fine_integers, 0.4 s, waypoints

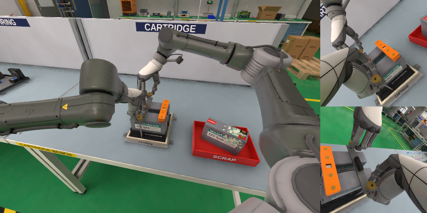R 632 -199 138, 0 0 -100, -9 100 0, 16, tips 16 34 133, 25 67 135, 6 64 134, -11 61 132. L 502 -107 136, 0 0 -100, -71 70 0, 16, tips 16 -34 133, 26 -67 135, 6 -65 135, -11 -62 132. Base. Head -24 39. Camera 134 -36 485, 71 -31 -63, -40 -92 0
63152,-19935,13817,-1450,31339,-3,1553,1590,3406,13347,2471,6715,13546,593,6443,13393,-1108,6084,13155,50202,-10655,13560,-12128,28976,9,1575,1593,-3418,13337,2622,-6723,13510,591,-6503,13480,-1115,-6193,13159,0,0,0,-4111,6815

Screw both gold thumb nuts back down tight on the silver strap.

63128,-19965,13531,-1462,31364,-15,89,1587,5692,12557,2237,4980,12894,692,6029,13286,-1110,6079,13157,50240,-10635,13575,-12141,28976,3,90,1193,-5516,12536,2286,-5334,13002,657,-5896,13254,-1119,-6270,13162,1,5,2,-4088,6811
